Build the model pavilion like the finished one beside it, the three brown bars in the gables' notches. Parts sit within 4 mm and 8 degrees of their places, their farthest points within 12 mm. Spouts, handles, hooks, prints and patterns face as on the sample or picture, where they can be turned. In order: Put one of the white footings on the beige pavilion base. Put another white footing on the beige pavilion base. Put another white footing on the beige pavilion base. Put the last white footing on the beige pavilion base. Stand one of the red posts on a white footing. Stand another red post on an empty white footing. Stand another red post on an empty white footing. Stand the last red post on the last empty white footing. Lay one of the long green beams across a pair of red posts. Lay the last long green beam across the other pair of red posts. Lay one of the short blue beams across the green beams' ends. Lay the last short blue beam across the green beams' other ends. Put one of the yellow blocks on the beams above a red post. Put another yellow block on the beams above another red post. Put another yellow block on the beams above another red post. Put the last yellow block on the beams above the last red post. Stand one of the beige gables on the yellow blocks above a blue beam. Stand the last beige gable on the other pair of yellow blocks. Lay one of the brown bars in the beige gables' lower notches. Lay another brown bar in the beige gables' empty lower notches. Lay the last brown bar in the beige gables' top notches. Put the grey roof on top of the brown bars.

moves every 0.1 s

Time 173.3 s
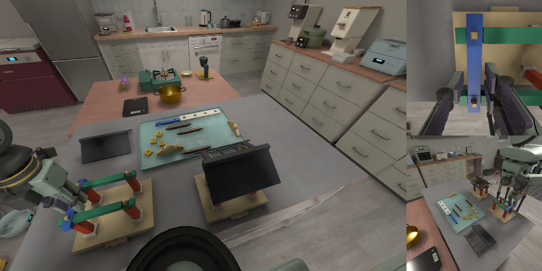C545 R414597286500600500596500529029e422553198

R500488500
R500478502
R503471511500501500500
R506469522500504500500
R510477536499509500500
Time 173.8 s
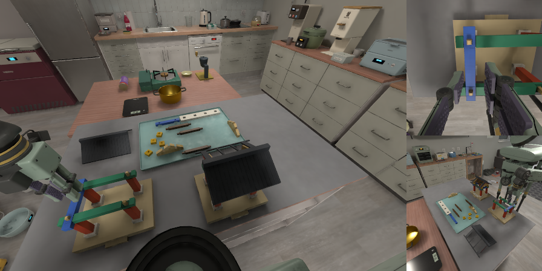C545 R415585291500600500597500526029e421546204

R513489547499513500505
R514498552500516500500
R514502552501518500500
R514505550501519500500
R514507549501519500500
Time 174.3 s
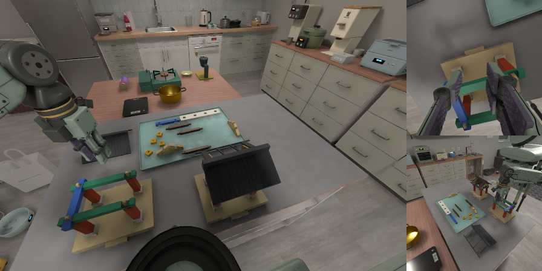C545 R423583318500600499600500496034e413543231

R512508545501518500500
R512508545500519500500
R512509544500519500500
R512509543501519500500
R511510541501518500500
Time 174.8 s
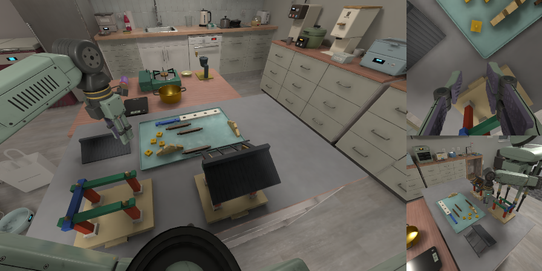C545 R429587340500600498594499465034e410545257

R511510541501518500500
R511511543501519500500
R511511542501519500500
R512511543501519500500
R512512544501518501500
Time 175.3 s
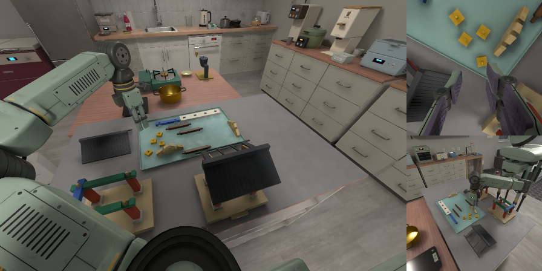C545 R436593365500600499573499432034e415550280

R512514546501518501500
R513514548501519500500
R513515549501519500500
R513517550501518500500
R513518549501516500500
